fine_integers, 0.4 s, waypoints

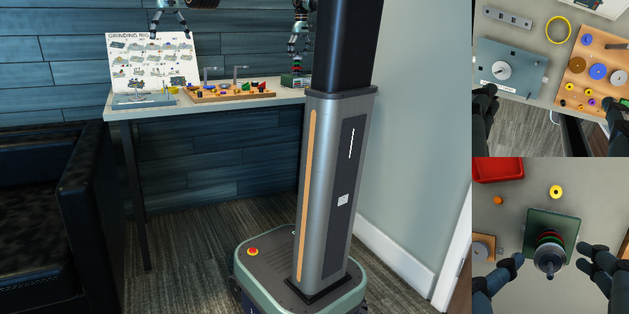R 476 -383 1009, 0 0 -100, -1 100 0, 65, tips 0 -42 146, 12 40 147, -12 41 147. L 563 239 1105, 0 0 -100, 0 -100 0, 126, tips 0 75 145, 12 -74 147, -12 -74 147. Base. Camera -677 709 1124, 78 -49 -39, -53 -85 -1
47597,-38274,100926,147,-31394,-78,6508,0,-4167,14594,1152,4044,14668,-1151,4057,14697,56301,23934,110497,-31395,3,-14,12610,0,7515,14544,1151,-7409,14653,-1152,-7409,14653,0,0,0

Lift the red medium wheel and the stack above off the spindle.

48437,-38430,94574,141,-31411,-44,6569,0,-4196,14595,1151,4082,14670,-1152,4095,14699,56270,23925,110506,-31403,3,-27,12610,0,7516,14543,1152,-7410,14652,-1151,-7410,14652,0,1,3
